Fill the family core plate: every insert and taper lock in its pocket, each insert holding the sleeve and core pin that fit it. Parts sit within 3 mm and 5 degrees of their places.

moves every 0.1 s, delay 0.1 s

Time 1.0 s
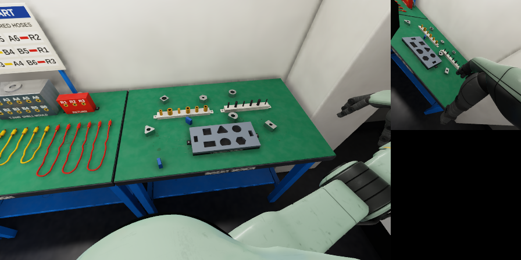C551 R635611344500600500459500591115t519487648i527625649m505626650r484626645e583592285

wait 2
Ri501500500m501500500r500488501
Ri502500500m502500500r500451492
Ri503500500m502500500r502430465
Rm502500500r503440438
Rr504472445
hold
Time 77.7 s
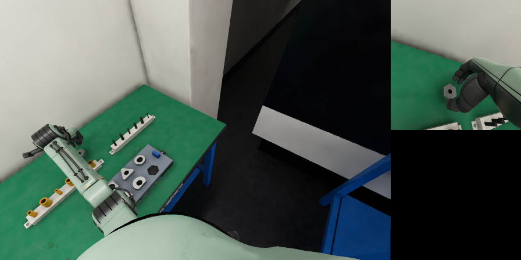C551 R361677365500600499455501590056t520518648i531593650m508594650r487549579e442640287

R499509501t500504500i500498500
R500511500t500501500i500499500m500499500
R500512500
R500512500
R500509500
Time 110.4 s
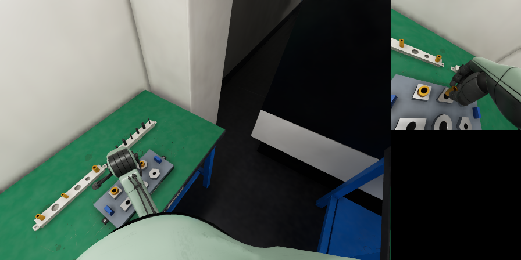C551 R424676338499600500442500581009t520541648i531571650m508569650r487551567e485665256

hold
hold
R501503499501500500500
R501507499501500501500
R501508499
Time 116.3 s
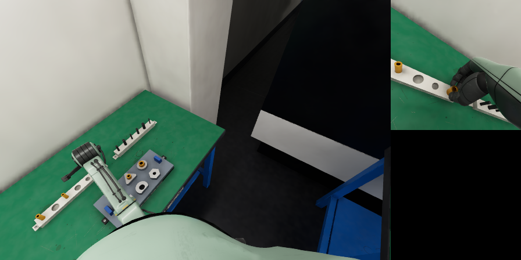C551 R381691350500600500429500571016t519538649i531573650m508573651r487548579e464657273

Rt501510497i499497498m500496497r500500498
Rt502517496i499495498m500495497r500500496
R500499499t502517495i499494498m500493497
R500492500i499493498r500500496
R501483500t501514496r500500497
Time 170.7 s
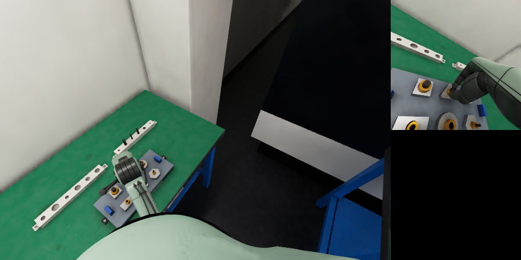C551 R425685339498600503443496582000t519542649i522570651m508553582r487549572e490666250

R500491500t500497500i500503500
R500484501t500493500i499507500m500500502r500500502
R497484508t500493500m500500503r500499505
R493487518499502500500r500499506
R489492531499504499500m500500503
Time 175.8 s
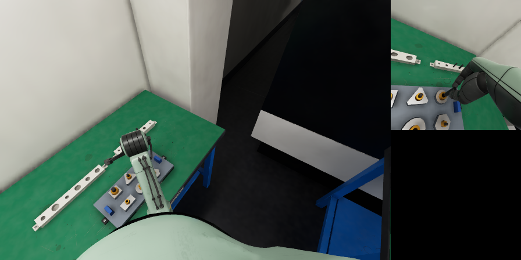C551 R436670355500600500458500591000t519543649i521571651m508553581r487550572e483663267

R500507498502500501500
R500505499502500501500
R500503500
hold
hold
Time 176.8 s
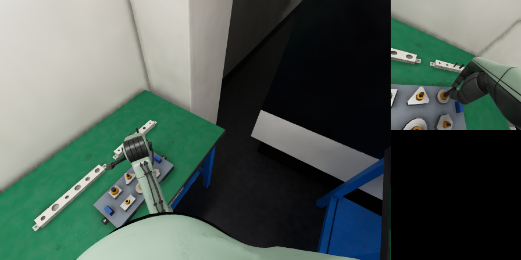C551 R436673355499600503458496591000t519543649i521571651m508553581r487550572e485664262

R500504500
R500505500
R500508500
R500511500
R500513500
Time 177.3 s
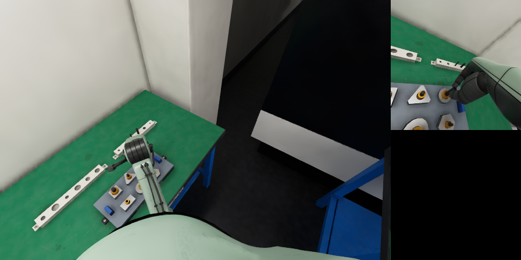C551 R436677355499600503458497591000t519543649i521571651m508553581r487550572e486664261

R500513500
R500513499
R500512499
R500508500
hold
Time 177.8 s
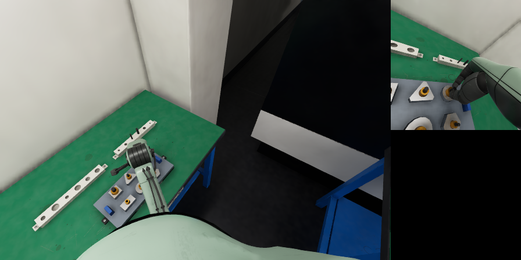C551 R436684354499600503458497591000t519543649i521571651m508553581r487550572e487665258

R500501500
hold
hold
hold
R500500500t501503499i500497499
R500501500t501500500i500499500
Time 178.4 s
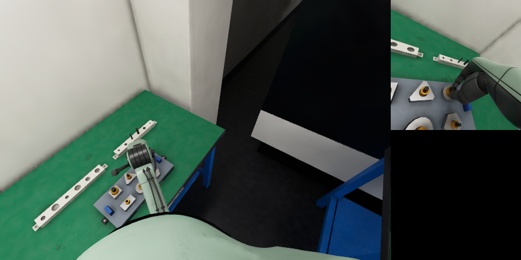C551 R436684354499600503458496591000t519543649i521571651m508553581r487550572e487665257

Rt500499500i500501500
Ri500501500
Rt500499500i500501500
R500498500t500499500i500501500
R500491500t500495500i499505500m500500501
R500484501t500494499i499506499m500499504r500499504
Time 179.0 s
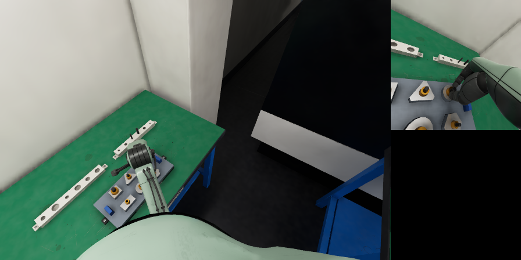C551 R436684354499600503458497591003t519540649i521573651m508553581r487550572e487665257

R498483509t500496499i499504499m500498505r500499505
R494487520i500501500m500499504r500499506
R489494534499500500500m500500503
R486498545i500499500m500500503
R485500550499500499500m500500503r500500501
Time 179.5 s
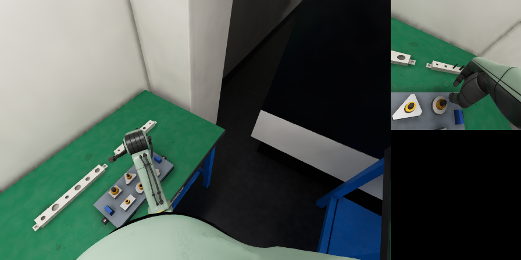C551 R433677366499600502458497591010t519536648i521578651m508551586r487548579e483662268

R485502551m500501502
R485502551500500500500
R485503550500500500500m500501501
R486504547
R487505542
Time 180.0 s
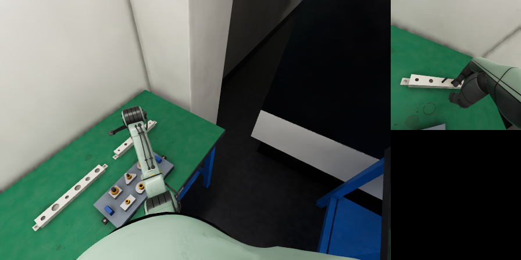C551 R424679394500600499457501590010t519536648i521577650m508552589r487548579e474651292

R490506532
R494508521501500500500
R497511510
R499513502
R500513499
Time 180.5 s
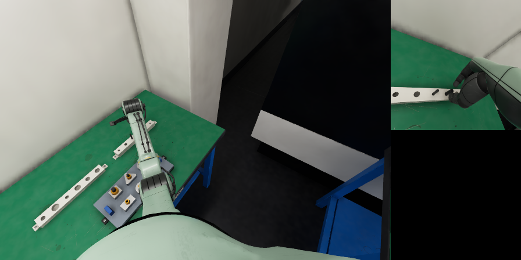C551 R420683406500600499457501590010t519536648i521577650m508552589r487548579e469642303

R500511500
hold
R500502500
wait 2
Rt500502501i500496500
Rt500503501i500495500
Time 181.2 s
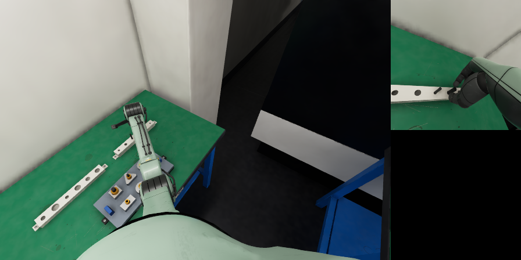C551 R420687406500600500457500590010t519536648i521577650m508552589r487548579e470643302

R501501500t501504500i501495500
Rt501506500i501494500
R500500500t500506500i501495500
Ri501495500
Rt500501499i500497499
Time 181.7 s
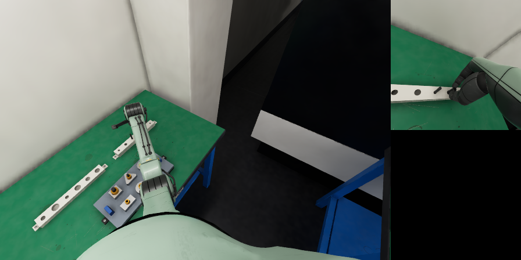C551 R421687406500600500457500590001t520541649i522570651m508552589r487548579e470643302

Rt501504498i501494498m500500497r500500498
R500496500m500499496r500500496
R500488500t501507498i501494498
R500479498m500500496r500500496
R501473496
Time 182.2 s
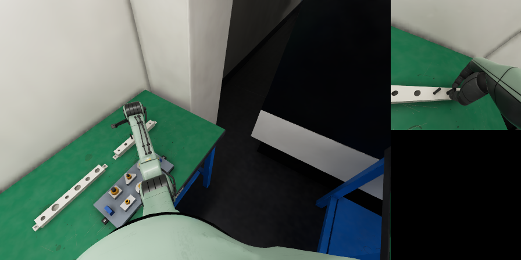C551 R421685406500600500457500590000t520541649i522568650m508552586r487548576e470643302

R503469488500499500500
R507468474499497500500t501506499m500501497r500501498
R510475461499495500500
R512485454499494500500
R513493450499493500500
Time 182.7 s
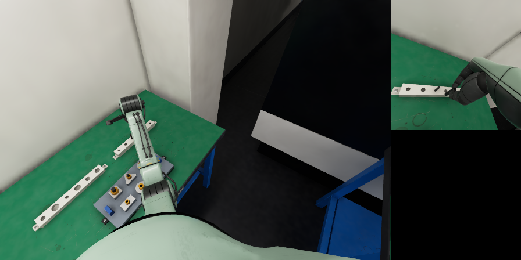C551 R423670395500600501454499589000t519542649i522568650m508553581r487549572e472647297

R514498448499493499500
R514500448498493499500
R513500449498493500500
R514500449499494500500
R514501448498494500500
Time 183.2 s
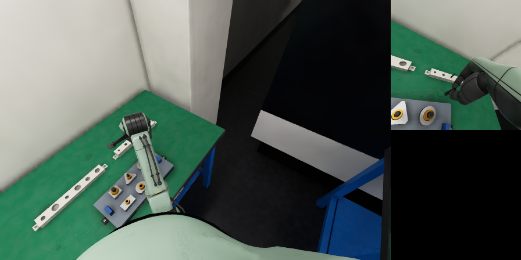C551 R431667367500600501443499582000t519542649i522568650m508553581r487549572e479658279

R514501448498493499500
R513500449499493499500
R513501451499493500500
R512503454498494500500
R510505463498495499500
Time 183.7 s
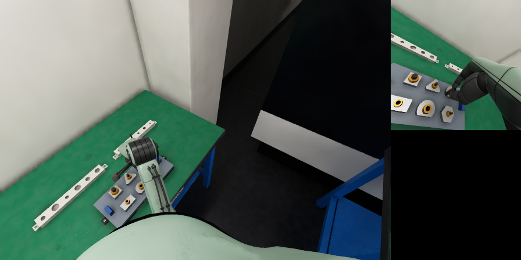C551 R438667339499600502433498574000t519542649i522568650m508553581r487549572e488665258

R507506475
R503506486499498500500
R501503495
hold
R500500501499500500500
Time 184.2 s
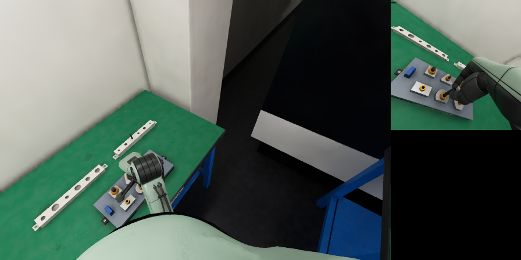C551 R441670327500600501429499571000t519542649i522568650m508553581r487549572e492666247

R500500500
R500502500499500499500
R500505501499500498500
R500507502499500498500
R499506501499500499500
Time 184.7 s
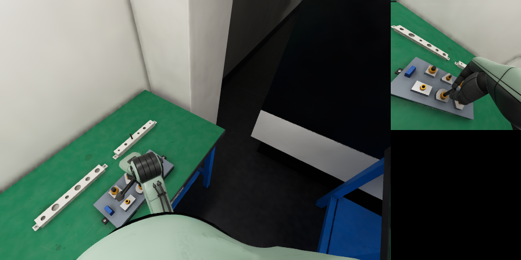C551 R441671327501600499429502571000t519542649i522568650m508553581r487549572e492666248

R499504500
R500502500
hold
hold
R500501500
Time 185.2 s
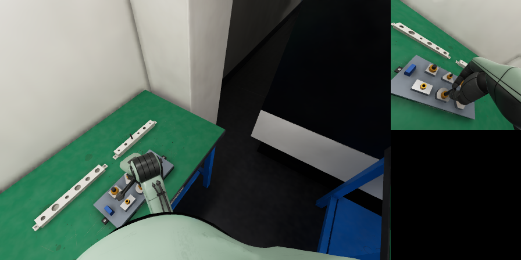C551 R441673328502600498429503571000t519542649i522568650m508553581r487549572e492666248

hold
R500502500
R500503500
R500504500
R500505500t502506498i500495499
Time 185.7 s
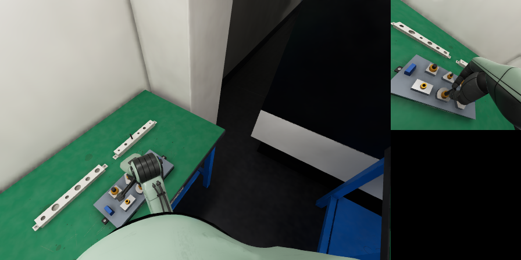C551 R441674328502600498429503571000t519542649i522568650m508553581r487549572e492666247

R500508500
R500511500
R500513500
R500513500
R500513500
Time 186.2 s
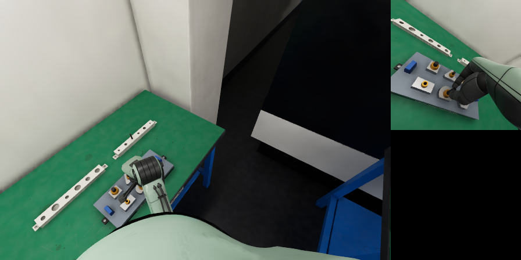C551 R441679328502600498429503571000t520542648i521569651m508553581r487549572e494666244

R500512500
R501508499
R500504499
R500501500
hold
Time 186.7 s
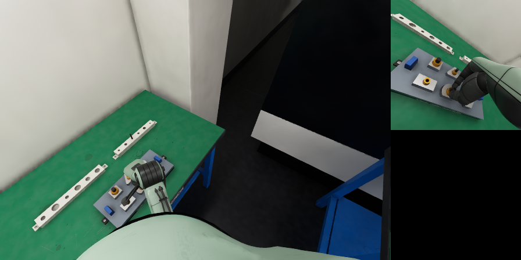C551 R441684327502600498429503571000t520542648i521569651m508553581r487549572e495667241

hold
R500500500
Rt501504499i501495499
Rt500501500i500498500
R500501500t500499500i500501500
hold
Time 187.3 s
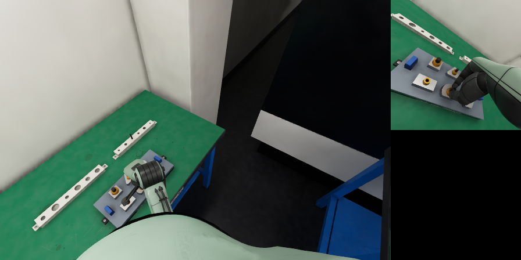C551 R441684328502600498429503571001t520541649i522569651m508553581r487549572e495667241

Rt500499500i500501500
Ri500501500
R500498500t500497500i499504500
R500491500t500495500i499507499m500500502r500500502
R499484501i499506499r500499505
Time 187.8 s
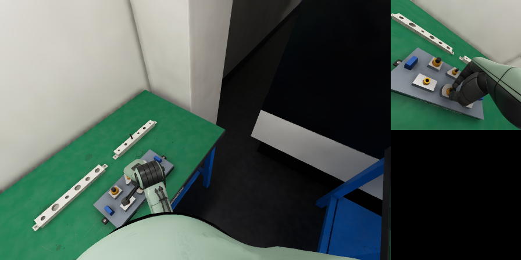C551 R441684328502600498429503571005t520539649i521572651m508553581r487549572e495667241

R497484508500501500500t500498500i500503500m500501504r500499506
R494487517500503500500t500501500m500501504r500499505
R488492530500505500500t500501500m500500503
R484496541500506500500m500500503
R482499546500506500500r500500501
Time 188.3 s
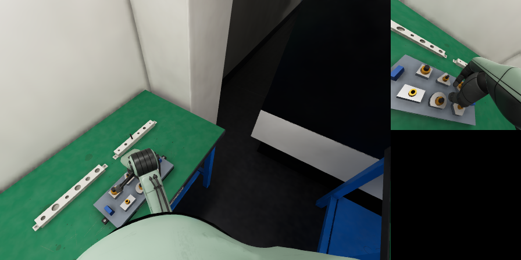C551 R438677335502600498432503574010t520536649i521576651m508554586r487548579e490666252

R481501548501507500500m500500502
R481502548501507501500
R482502548502507501500m500499501
R482502549502507501500m500499501
R481502548502507501500
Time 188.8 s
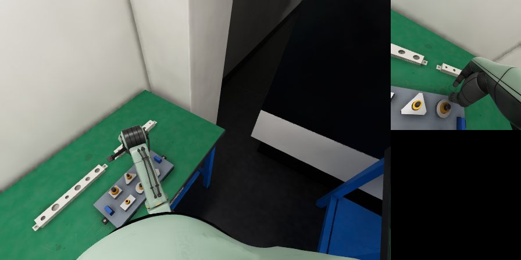C551 R427678364501600498443503582009t520536649i521576651m508553589r487548580e480661273

R481502548502507501500
R482503548502508500500
R483503545502507501500
R484504540502506501500
R489506529502504501500
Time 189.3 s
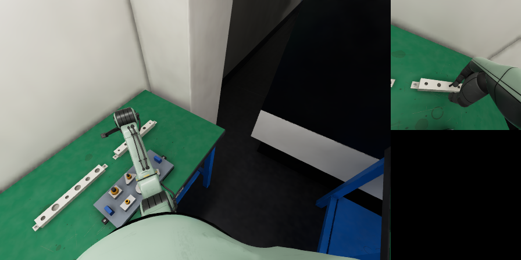C551 R417680390500600498455502589009t520536649i521576651m508553589r487548580e471650291

R493508518502503500500
R497512508
R499513502
R500513500501500501500
R500510500
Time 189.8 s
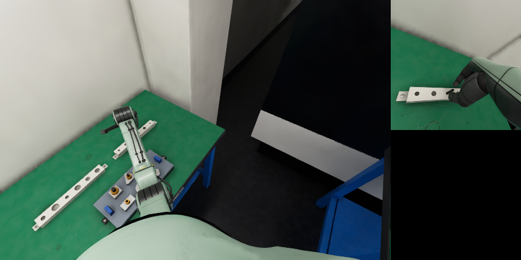C551 R414685397501600499458501591009t520536649i521576651m508553589r487548580e468646297

R501506500
hold
hold
hold
Rt500504500i501495500
Rt500505500i501493500
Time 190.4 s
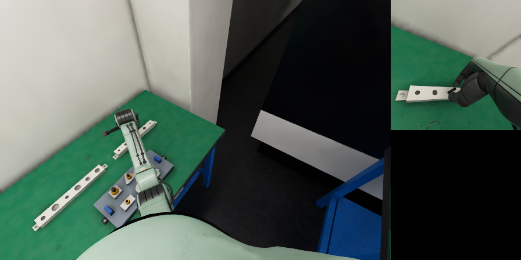C551 R414687397500600500458500591009t520536649i521576651m508553589r487548580e468647296

R500499499t500505500i501493500
Rt499505500i500493500
Rt499505500i500493500
Rt500505500i501493499
Rt501502499i501495498
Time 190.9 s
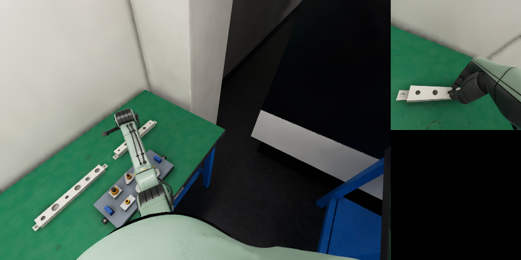C551 R414687397500600500458500591000t519543649i522567651m508553589r487548580e468647296

R500501500t501505498i501494498m500500497r500501497
R500497500m500500496r500500496
R500489500
R500481500m500500496r500500497
R500476499
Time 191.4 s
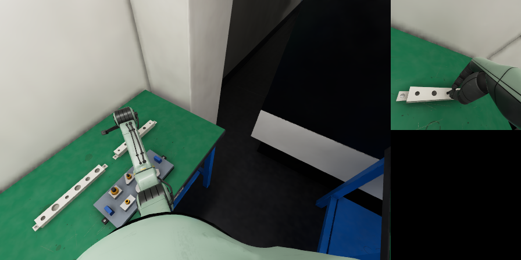C551 R414684397500600500458500591000t519543649i522566651m508553585r487548576e468647296

R502472490500498500500t501504499m500500497r500501497
R504469477500494500500
R506473465499491500500
R508482456499490499500
R509491452499489499500
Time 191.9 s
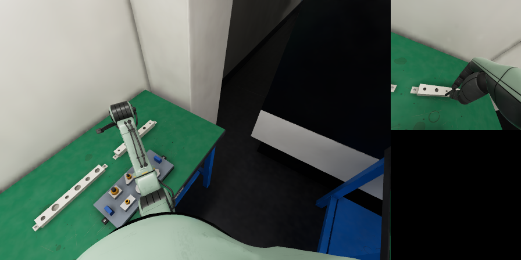C551 R416669385500600501449499586000t519543649i522566651m508553582r487549573e469649293

R509497451499488500500
R509500450498488500500
R509501450498488500500
R509500450499488500500
R509500450499488499500
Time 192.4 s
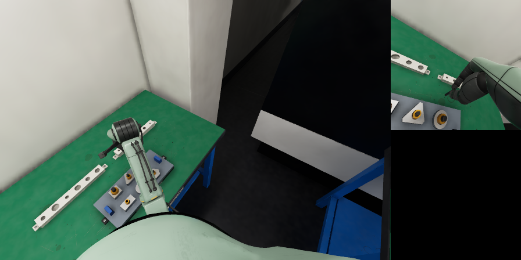C551 R421668358499600501432499573000t519543649i522566651m508553582r487549573e477659277

R509501450498488499500
R508501449498488500500
R508500449498488500500
R509500450499488500500
R509502453499489499500
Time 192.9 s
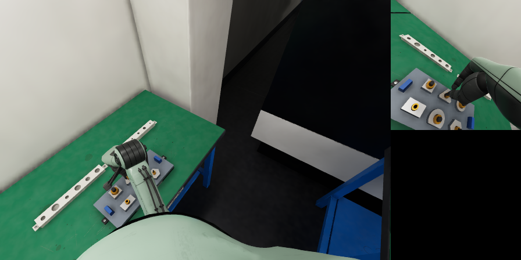C551 R426667330500600501417499556000t519543649i522566651m508553582r487549573e485664260

R508503456498489499500
R506505465498491500500
R504506477499494500500
R502505487
R501503495499499500500
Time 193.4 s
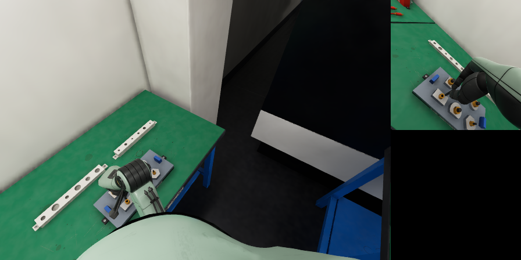C551 R430669312500600501410500543000t519543649i522566651m508553582r487549573e492666246

R500501499
hold
hold
R500503500500500501500
R500507500501500502500
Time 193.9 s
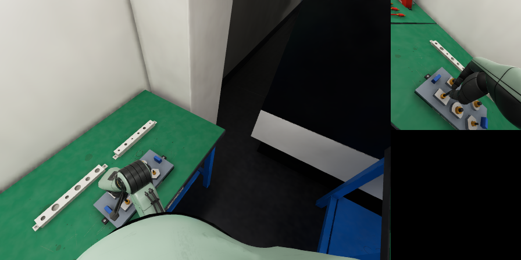C551 R430670311500600500409500542000t519543649i522566651m508553582r487549573e493666245

R500508500
R500506500501500501500
hold
R500501500501500500500
hold
